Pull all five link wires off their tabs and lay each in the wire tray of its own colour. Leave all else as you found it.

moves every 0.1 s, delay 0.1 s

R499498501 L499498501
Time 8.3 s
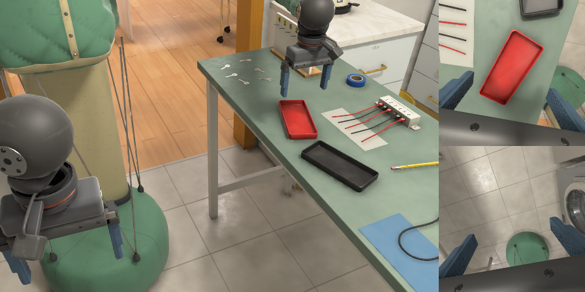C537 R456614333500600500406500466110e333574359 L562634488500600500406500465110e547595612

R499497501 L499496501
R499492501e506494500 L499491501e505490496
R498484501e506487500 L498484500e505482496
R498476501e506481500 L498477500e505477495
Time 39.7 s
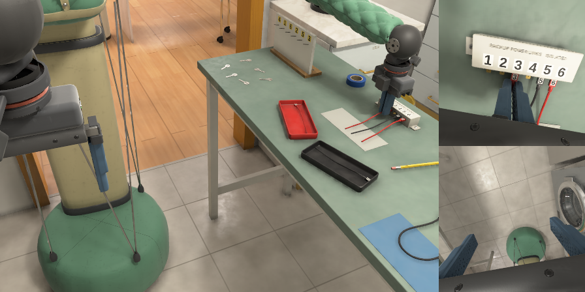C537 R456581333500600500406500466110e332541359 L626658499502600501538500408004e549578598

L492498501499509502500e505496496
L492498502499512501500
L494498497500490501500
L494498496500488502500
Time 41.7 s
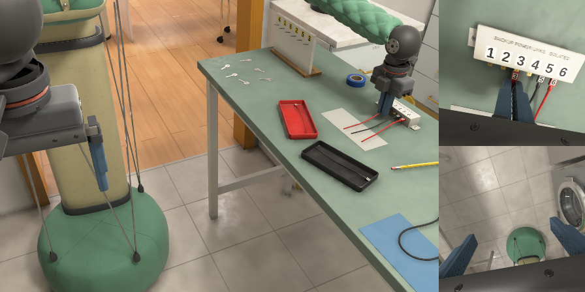C537 R456581333500600500406500466110e332542359 L623657497500600500542500409004e549578598

hold
R500499501 L499499501
hold
hold
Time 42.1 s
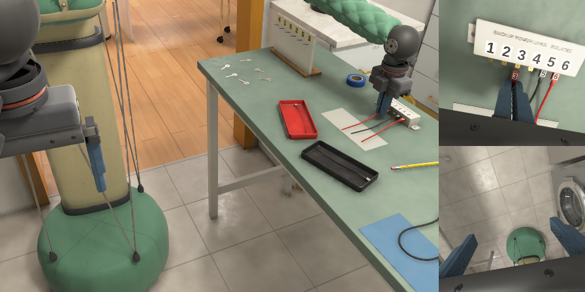C537 R456581332500600500406500466110e332542359 L623658497500600500542500409004e549578598

hold
L495496499
L493493498
R498498501 L494483499
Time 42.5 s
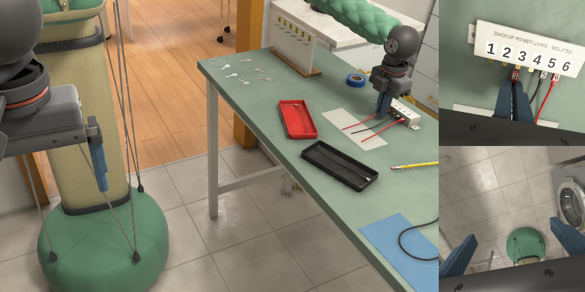C537 R456581333500600500406500466110e332542359 L622657497500600500542500409004e549578598

L496471500
L491462502500496500500
L483458504500491500500
L468466507500484500500e490503512
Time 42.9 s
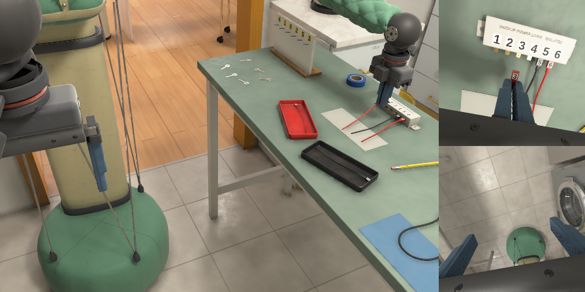C537 R456581333500600500406500466110e332542359 L619645497500600500545500411004e547576603

L456479508500477500500e483512514
L449491509500473501500
L446496510500472501500
L447499509501472501500
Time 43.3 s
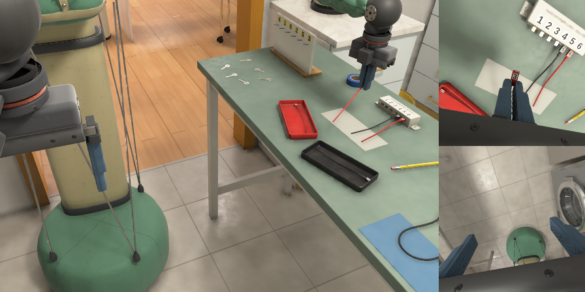C537 R456581333500600500406500466110e332542359 L601637500500600500572500431004e535584611

L446500510501471500500e469526510
L447500510500472500500e468525509
L448499510500473500500e466526507
L448502510500472501500e463529505
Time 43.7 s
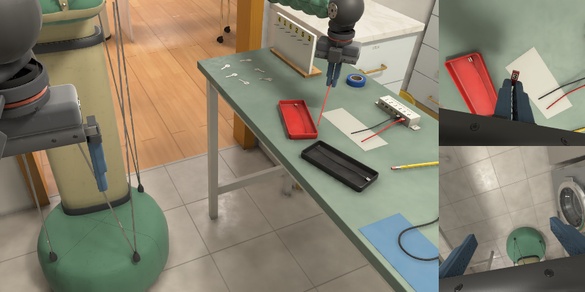C537 R456581333500600500406500466110e333542359 L579637504500600500594500466004e519595617

L451507509500474501500e463528503
L464513506500481500500
L478515504500489500500
L490511502500495500500
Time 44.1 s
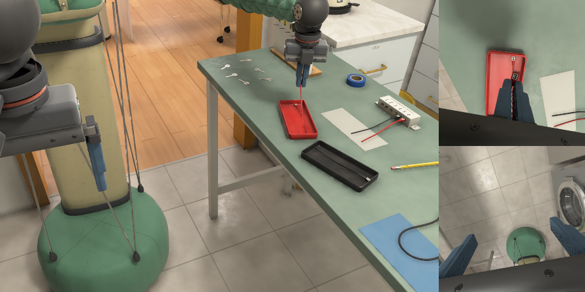C537 R456581333500600500406500466110e333542359 L562640507500600500600500497004e506603619

hold
L499499500500500500500
L499498501
hold
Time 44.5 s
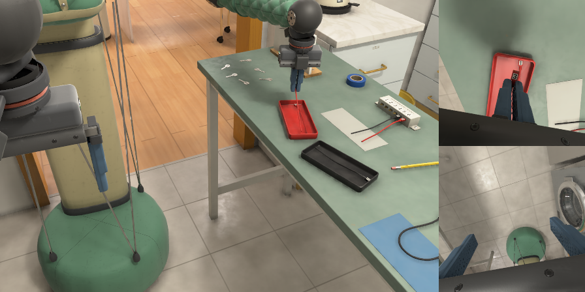C537 R456581333500600500406500466110e333542359 L560644507500600500600500502004e503605619

hold
hold
hold
hold
L499510501
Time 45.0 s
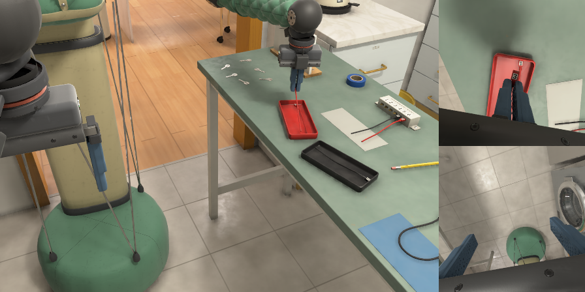C537 R456581333500600500406500466110e333542359 L560644507500600500600500501004e503605619

L499522501
L499529501e498505496
L499529500e499504496
L499523501
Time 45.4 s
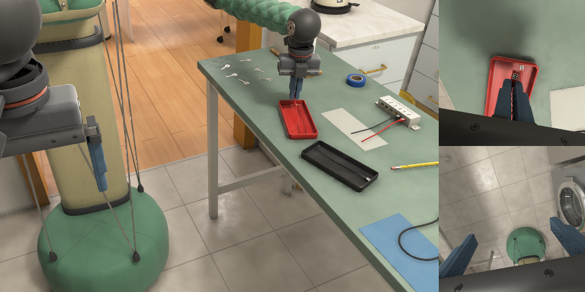C537 R456581333500600500406500466110e333542359 L560654507500600500600500501004e501607619

L498514501500500500510
L498506500500500500505
L499501500
hold
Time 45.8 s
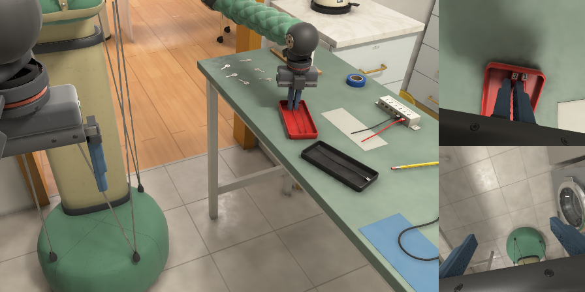C537 R456581333500600500406500466110e333542359 L560660507499600500600501501008e500608618

hold
hold
hold
L500485501500501500500
L504471500500503500500
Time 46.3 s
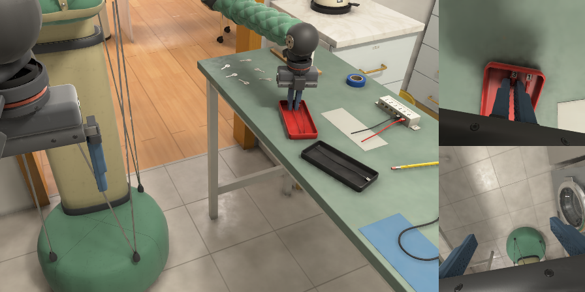C537 R456581333500600500406500466110e333542359 L560658507499600500600501501008e500608618

L518466495500509500500e531485494
L534469491500517500500e545478490
L546478488500522500500e552474486
L550488488500524500500e551474483
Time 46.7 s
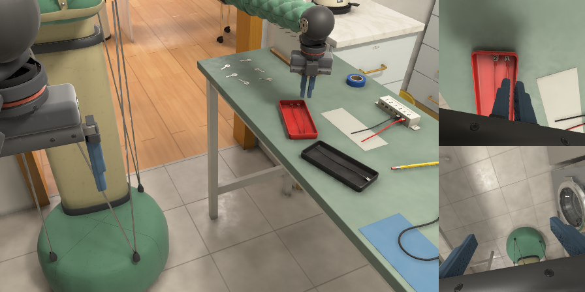C537 R456581333500600500406500466110e333542359 L573646504500600500598500479008e515599616

L552494488500526500500e548473481
L552496487499526500500e546473478
L551497487499525500500
L550498488500525499500
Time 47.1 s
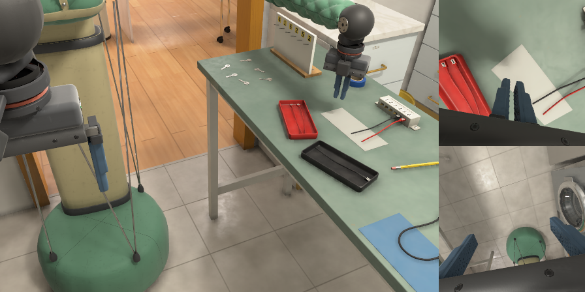C537 R456581333500600500406500466110e333541359 L596645498499600500583501445008e534588609

L552497487500526499500
L553499488500526499500
L551504488499525499500e536476468
L547511489499523500500
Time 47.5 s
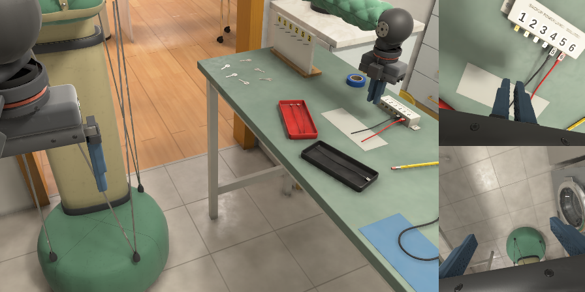C537 R456581333500600500406500466110e332542359 L619646493500600501556501417008e549577598

L533516493499517500500
L518517496500510499500
L505511499
L500502500
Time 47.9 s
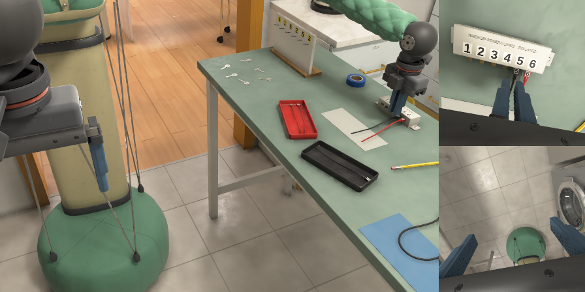C537 R456581333500600500406500466110e332542359 L630653490500600501541501409008e555575591

hold
R499499501
hold
hold
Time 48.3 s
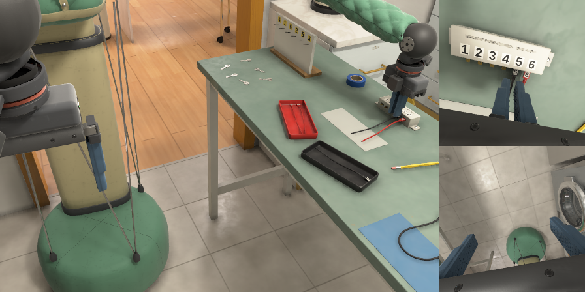C537 R456581333500600500406500466110e332542359 L629653490500600501541501409008e555575591

hold
L498499501
R498498501
hold
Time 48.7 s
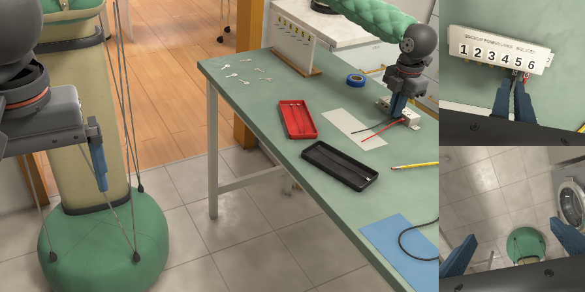C537 R456581333500600500406500466110e332542359 L629654490500600501541501409008e554575591

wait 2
L499501501
L499505501
L498506501499500500500
L498505501
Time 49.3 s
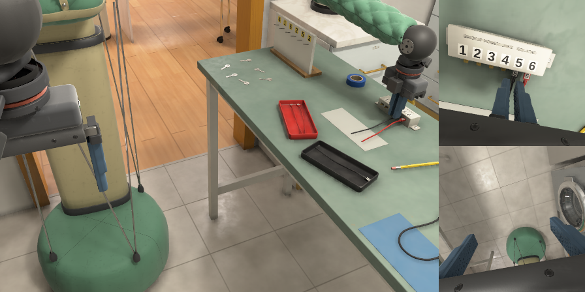C537 R456581333500600500406500466110e332542359 L629656490500600501541501409008e554576590

L499504501
L499502500
hold
hold
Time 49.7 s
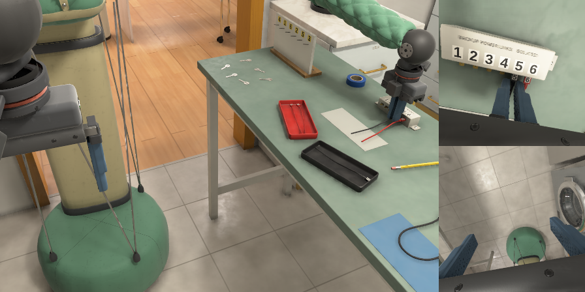C537 R456581333500600500406500466110e332542359 L629658490500600500541500409008e554577590

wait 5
L498498501500500500492
hold
hold
hold
hold
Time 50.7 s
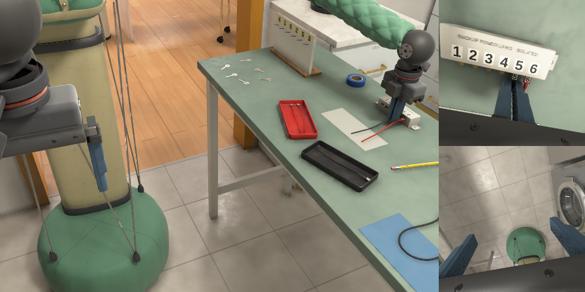C537 R456581333500600500406500466110e332542359 L629658490500600500541500409004e554577590

hold
L497497501
L495497500
L495497498500497500500
L495497496500490500500
L495497498500496501500
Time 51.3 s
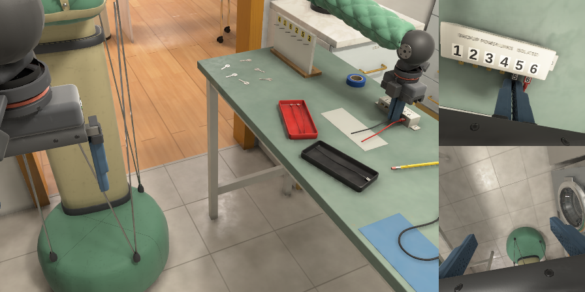C537 R456581333500600500406500466110e332542359 L629658490501600501547500412004e554578590

L493497502499514501500
R498499500 L493497502499513501500
L495497498500491501500
L495497497500488501500e502506489
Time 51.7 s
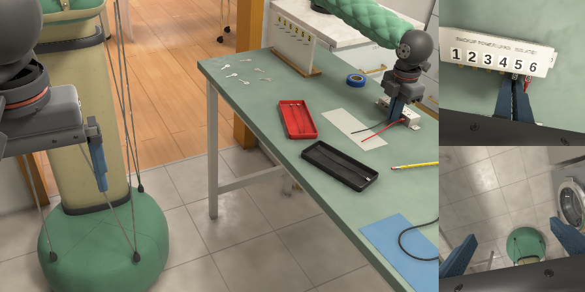C537 R456581333500600500406500466110e332542359 L629658490501600501543500410004e554577590

L493498501499509501500e504496496
R498498501 L492498502499512501500
L494498497500490501500
L494497496500488502500
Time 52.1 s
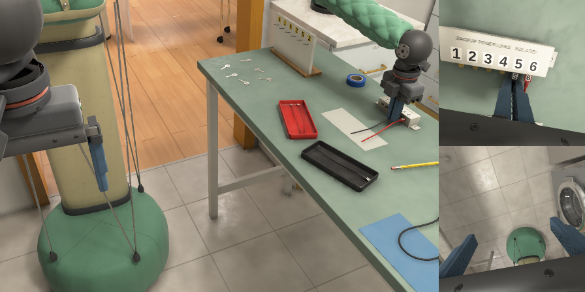C537 R456581333500600500406500466110e332542359 L629658490502600501543500410004e554576590

L492497501499510502500
hold
L495498497499490501500
L495498496500486502500
